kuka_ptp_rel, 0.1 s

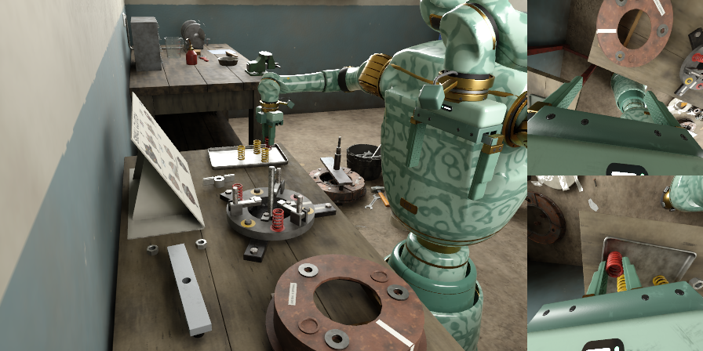R joints 130 120 -121 104 -139 106 -55, 258 -613 41, 1 -1 -100, -17 99 -1, 26. L joints 138 58 -98 115 164 -129 105, 416 267 323, 0 0 -100, 0 -100 0, 110. Torso joints 247. Base. Camera 907 631 582, -41 -80 -44, -90 45 2

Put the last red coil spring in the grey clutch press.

R: PTP_REL {A1 -0.05, A2 -0.05, A3 0.10, A4 -0.01, A5 0.03, A6 0.06, A7 -0.01}
R: GRIP(16.6)
